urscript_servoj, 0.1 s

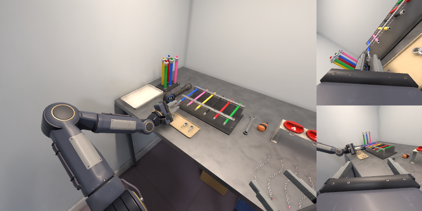R joints 5 -3 0 142 102 53 32, 375 -68 145, 58 81 -7, 81 -58 -3, 110. L joints -97 -42 -112 118 -33 -34 90, 560 373 74, 100 -6 -2, -5 -54 -84, 24. Torso joints 340. Camera 37 56 547, 60 50 -62, 64 -77 0
servoj([0.0904, -0.0517, 0.0086, 2.4830, 1.7790, 0.9312, 0.5614]) # right
rq_move(0) # right
servoj([-1.6944, -0.7346, -1.9612, 2.0670, -0.5822, -0.5950, 1.5621]) # left
rq_move(200) # left
set_torso([0.340])

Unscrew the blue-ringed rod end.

servoj([0.0904, -0.0531, 0.0087, 2.4824, 1.7774, 0.9308, 0.5648]) # right
servoj([-1.7743, -0.6312, -2.1013, 2.0662, -0.6595, -0.6651, 1.2965]) # left
rq_move(221) # left
